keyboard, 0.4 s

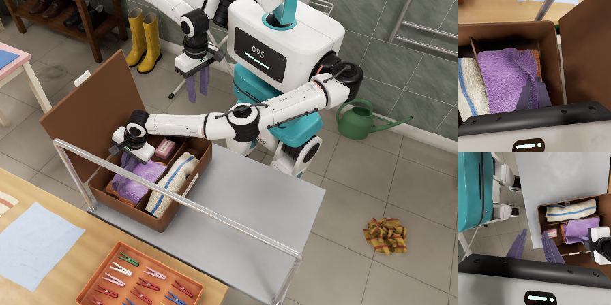R -70 793 838, 0 100 0, -70 0 -71, 41. L -311 999 686, -32 95 4, -84 -31 45, 12. Base. Camera 1066, 3 79 61, 100 -4 0

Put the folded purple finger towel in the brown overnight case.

L> a10 f2 w6 i1 j3 x5
